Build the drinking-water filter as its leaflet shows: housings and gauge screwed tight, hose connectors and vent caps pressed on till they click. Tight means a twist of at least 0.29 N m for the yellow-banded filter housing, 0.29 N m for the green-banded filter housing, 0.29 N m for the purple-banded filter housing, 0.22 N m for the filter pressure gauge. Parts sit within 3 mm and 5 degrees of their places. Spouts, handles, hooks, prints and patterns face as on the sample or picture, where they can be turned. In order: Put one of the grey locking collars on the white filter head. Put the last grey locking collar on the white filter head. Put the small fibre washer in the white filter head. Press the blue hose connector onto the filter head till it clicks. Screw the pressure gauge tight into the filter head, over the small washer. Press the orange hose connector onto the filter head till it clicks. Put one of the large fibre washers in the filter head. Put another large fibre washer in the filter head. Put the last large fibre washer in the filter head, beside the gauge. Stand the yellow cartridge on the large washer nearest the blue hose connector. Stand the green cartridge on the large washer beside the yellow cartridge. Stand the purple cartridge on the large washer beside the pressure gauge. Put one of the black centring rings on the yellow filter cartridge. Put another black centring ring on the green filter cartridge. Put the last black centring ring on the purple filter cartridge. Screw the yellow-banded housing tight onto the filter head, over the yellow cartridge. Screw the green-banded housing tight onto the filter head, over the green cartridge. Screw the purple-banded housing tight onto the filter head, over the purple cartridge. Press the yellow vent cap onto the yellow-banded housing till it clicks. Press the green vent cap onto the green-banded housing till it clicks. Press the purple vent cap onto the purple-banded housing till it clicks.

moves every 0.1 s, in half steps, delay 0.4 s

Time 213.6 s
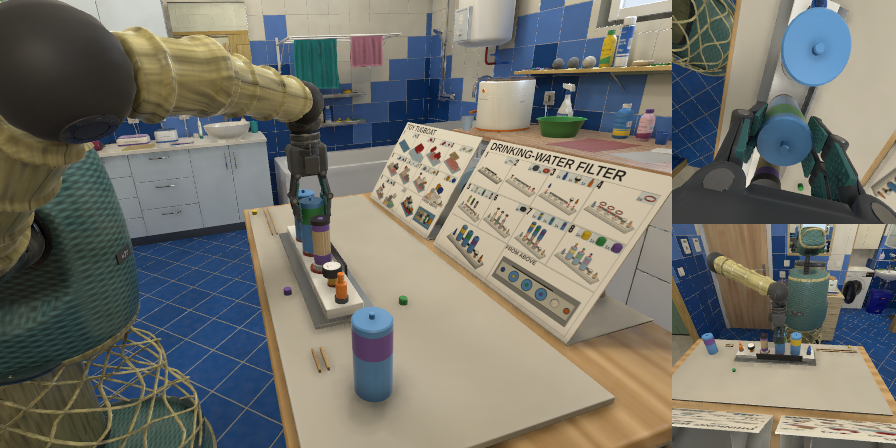C521 R482569451500600500598500521053e440494339

R500500500500608502500e473454527
R500500500500610502500e471452529
R500500502500608502500
R500500502502608502500e468450537
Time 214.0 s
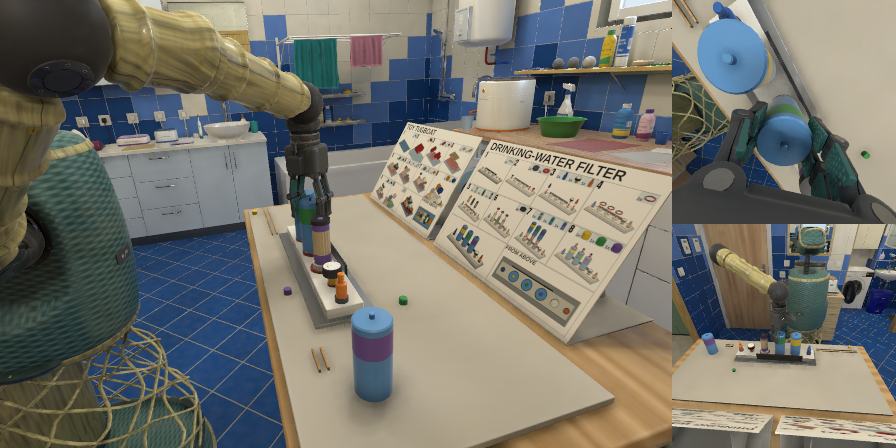C521 R482569451501600500582500443053e435484343

R500500502502610500500e466454538
R500500500502608500500
R500500500502606500500e459450548
R500500502500608500500e457450555
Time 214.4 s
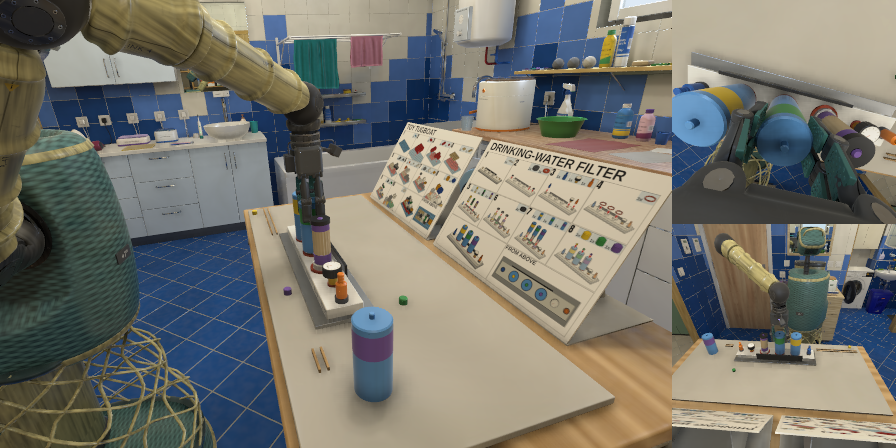C521 R482570451500600499515499401053e428473350

R500500502500610498500e456450561
R498498502500608498500
R498498502500608500500e451452575
R498498502498608500500
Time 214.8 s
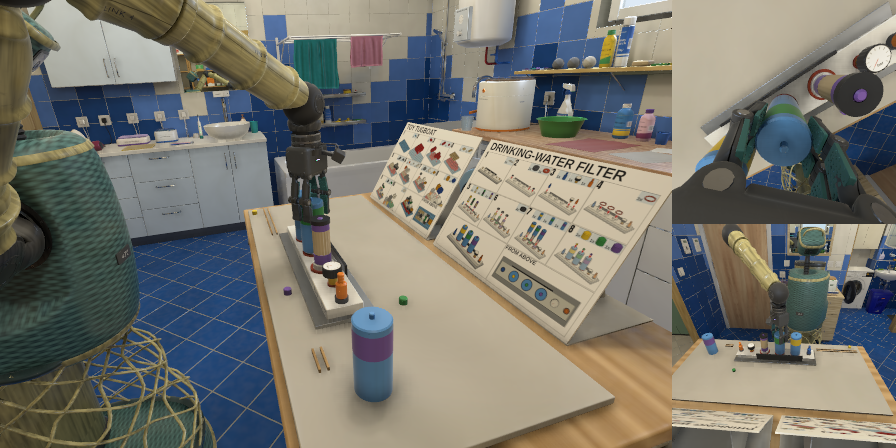C521 R482570451499600500439499421053e420463360

R498498502498604500500e452464583
R498498502498588500500
R498498502500568500500e463478570
R498498502500540500500
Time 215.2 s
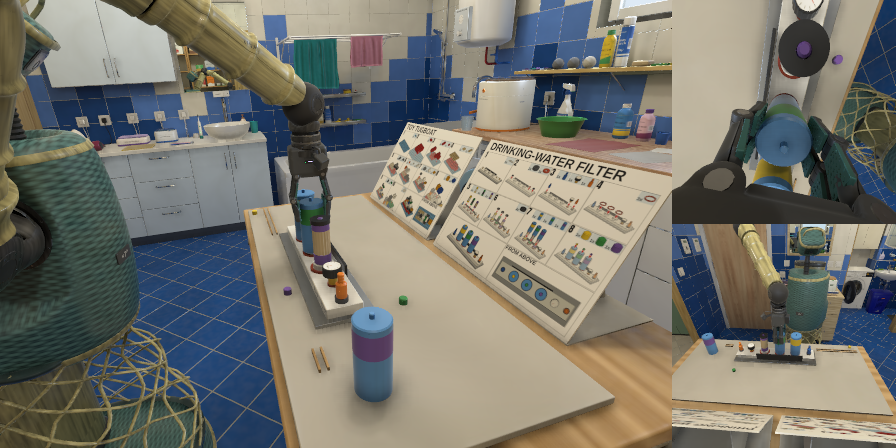C521 R482570451499600501400499491053e411453374

hold
hold
R498498502498498500512
R498498502498494500500
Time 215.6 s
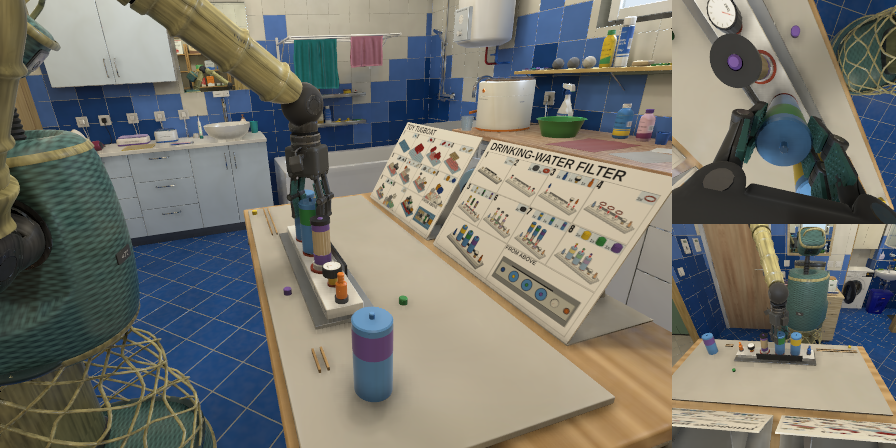C521 R482570451500600501416500554053e401446390

R500498500500470500500
R500500498500442500500
R502502496500418500500e539524432
R500500500500400500500
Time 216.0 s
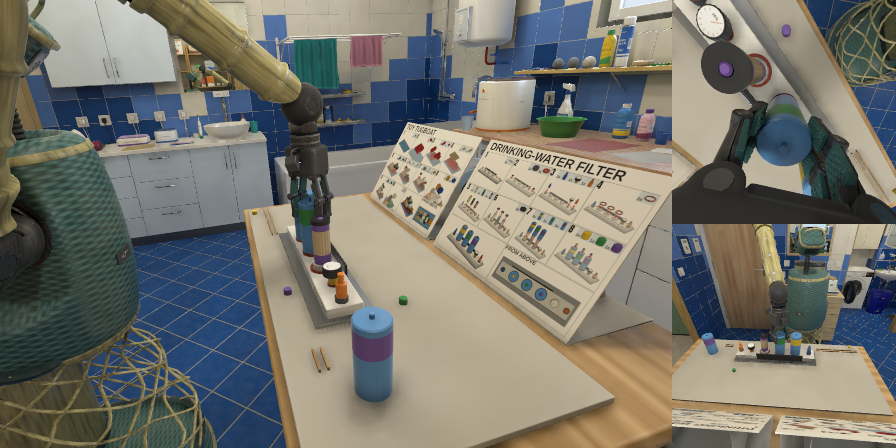C521 R482570451500600500420500559058e400445392

R500500500500392500500e552540416
R500500500500394500500e550544421
R500502500500394500500e549548427
R500502500498394500500e546548433
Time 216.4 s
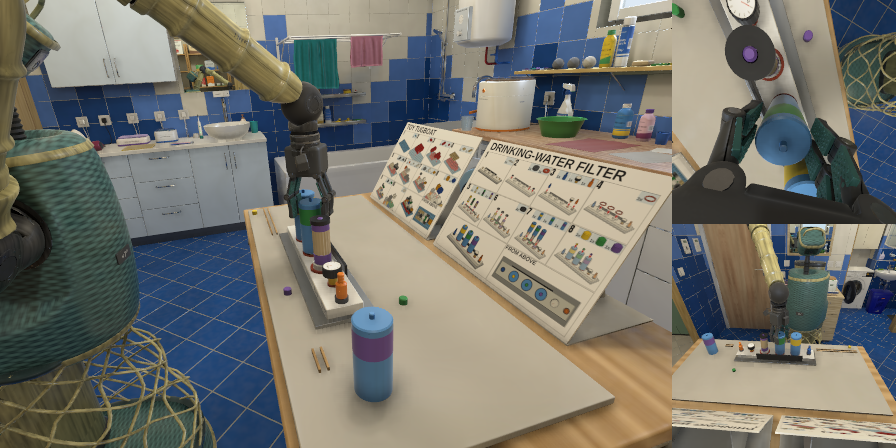C521 R482570451500600500403500525065e405448384

R500500500498394500500
R500500500500392500500e542552441
R498500500500394500500e543556443
R500502500500394500500
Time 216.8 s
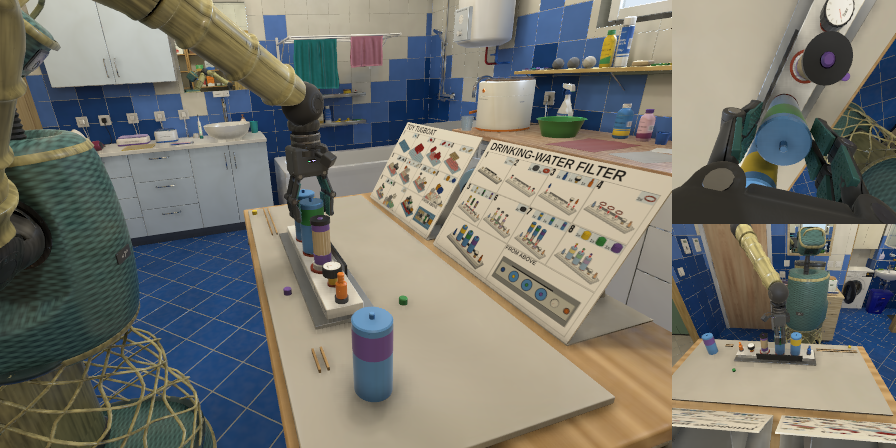C521 R482570451500600500415500447065e415457366

R500502502500394500500e536552458
R500500502500394500500
R500500500500392500500e533552465
R500500500500392500500e533552469
